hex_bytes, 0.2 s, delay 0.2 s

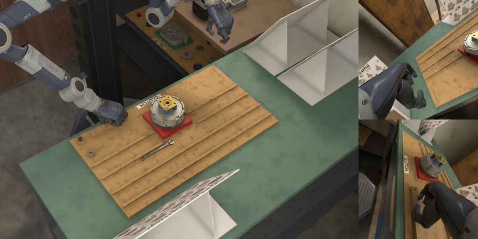R -195 1281 1061, 3 100 0, 99 -3 13, 8, tips 17 31 106, 18 63 108, 7 44 74, -10 40 66, -22 39 59. L 179 1101 1332, 0 100 0, -62 0 79, 24, tips 16 -20 106, 16 -74 108, 6 -44 74, -10 -40 66, -22 -39 59. Base. Camera 1303, 3 76 65, 100 -3 0

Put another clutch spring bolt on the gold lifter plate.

800800800800800800FD98088427F980D7C2801800800800800800800800800800800800800800800800BED800800800800800800800800800800800800800800800800800800
